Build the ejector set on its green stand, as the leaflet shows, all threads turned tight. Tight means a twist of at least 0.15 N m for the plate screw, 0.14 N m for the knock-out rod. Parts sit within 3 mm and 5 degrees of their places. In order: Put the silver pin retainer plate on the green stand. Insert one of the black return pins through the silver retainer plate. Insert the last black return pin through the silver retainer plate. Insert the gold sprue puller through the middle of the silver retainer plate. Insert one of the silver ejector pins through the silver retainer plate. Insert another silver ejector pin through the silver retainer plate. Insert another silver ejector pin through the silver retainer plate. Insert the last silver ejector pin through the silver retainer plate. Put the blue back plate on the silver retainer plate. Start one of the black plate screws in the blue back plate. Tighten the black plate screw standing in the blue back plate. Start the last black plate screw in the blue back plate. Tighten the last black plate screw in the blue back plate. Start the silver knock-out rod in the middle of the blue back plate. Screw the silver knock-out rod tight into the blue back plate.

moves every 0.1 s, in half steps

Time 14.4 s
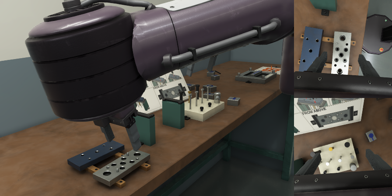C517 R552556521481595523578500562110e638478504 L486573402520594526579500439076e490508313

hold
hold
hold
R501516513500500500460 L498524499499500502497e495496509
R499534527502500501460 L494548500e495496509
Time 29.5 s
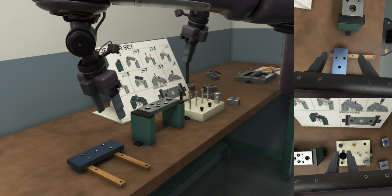C517 R537541504477595519562500579017e624465501 L476563428522594524574500433075e481486339

R445498406499474502500 L451552451
R447498407500474500500 L466542464
R448498407500474500500 L482522481
R451500412500476500500e434488476
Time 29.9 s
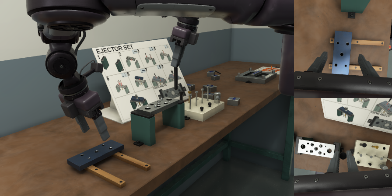C517 R524541483473595514545500589017e610462497 L466573419522594524574500433075e481489336

R466512435499482502500 L504498499
R480524459499488502500
R493518481
hold
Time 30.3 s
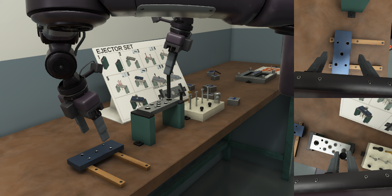C517 R517544470471595510534500594017e602463495 L465574418522594524574500433075e481489335

hold
hold
hold
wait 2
R503498503 L503498503
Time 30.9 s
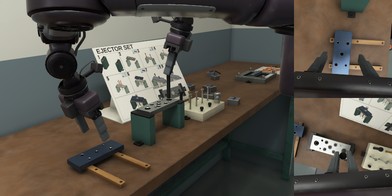C517 R517544470471595510534500594017e602463495 L465574418522594524574500433075e481489335

hold
hold
hold
R504506499
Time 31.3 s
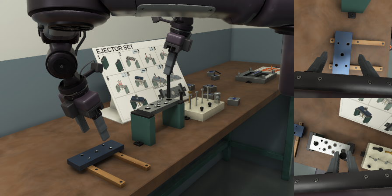C517 R517545471471595510534500594017e603463495 L465573419522594524574500433075e481489336

R505514497502498501500
R504518499
R504520499
R504524499
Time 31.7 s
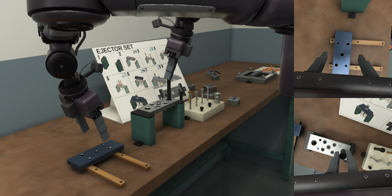C517 R517549471471595511533499594017e602464495 L465574419522594524574500433075e481489336

R504534499
R502552499
R502566499
R502560501e481526501
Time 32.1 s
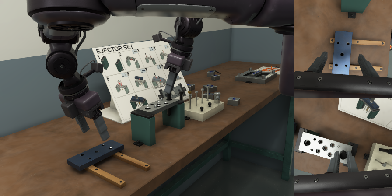C517 R517562471471595511533499594017e599470496 L465573419522594524574500433075e481489336

R504542501
R504520499
hold
hold
hold
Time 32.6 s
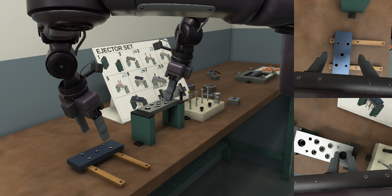C517 R517566471471595511533499594017e598472496 L465574419522594524574500433075e481489336

R502498499501500498512
hold
hold
hold
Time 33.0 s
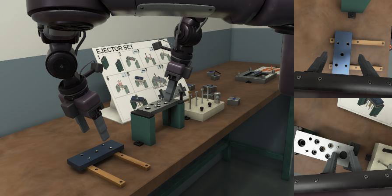C517 R517566470472595511533499594029e597472496 L465573419522594524574500433075e481489336

R504498501
hold
R505486503499502502500
R508464510499504502500
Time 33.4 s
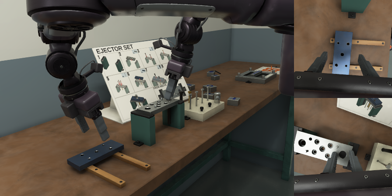C517 R517565471471595511534499594029e598471496 L465574419522594524574500433075e481489336

R516460533500508500500
R530480564500516500500
R537496585499522502500
R541504594499524502500
